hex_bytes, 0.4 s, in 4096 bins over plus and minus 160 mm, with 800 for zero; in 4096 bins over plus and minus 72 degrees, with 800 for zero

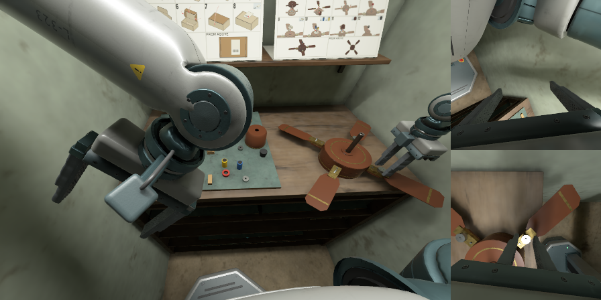R 580 485 364, 0 100 0, -10 0 -100, 38. L -191 268 110, -70 70 -12, -71 -68 16, 128. Base. Camera 557, 0 73 68, 100 0 0

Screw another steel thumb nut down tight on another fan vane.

7E780F6DD7FE7FF7F1B3A800800800800800800000800800800
